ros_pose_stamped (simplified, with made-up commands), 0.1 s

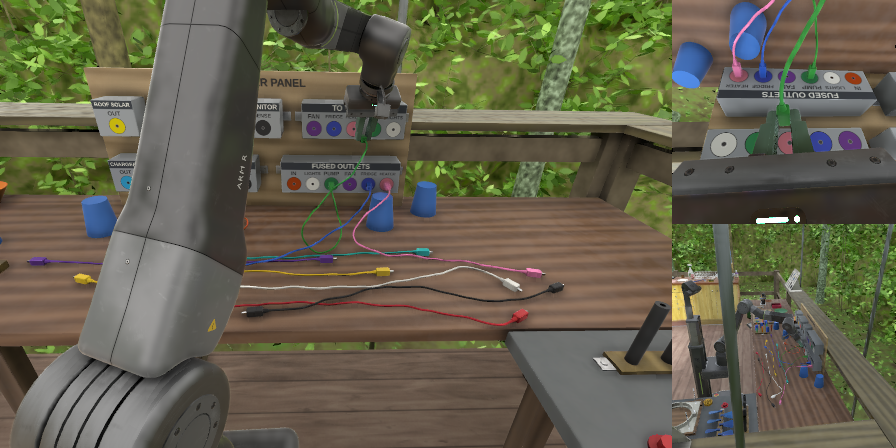R 688 -276 253, 52 7 -85, -12 99 0, 13. Base. Camera -136 -151 443, 89 -7 -46, -7 -100 2
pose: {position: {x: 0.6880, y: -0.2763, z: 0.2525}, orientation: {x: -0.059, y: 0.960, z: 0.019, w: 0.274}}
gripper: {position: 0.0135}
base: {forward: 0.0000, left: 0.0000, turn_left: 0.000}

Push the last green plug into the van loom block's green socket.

pose: {position: {x: 0.7038, y: -0.3070, z: 0.2583}, orientation: {x: -0.005, y: 0.961, z: 0.000, w: 0.278}}
gripper: {position: 0.0003}
base: {forward: 0.0001, left: 0.0000, turn_left: 0.000}
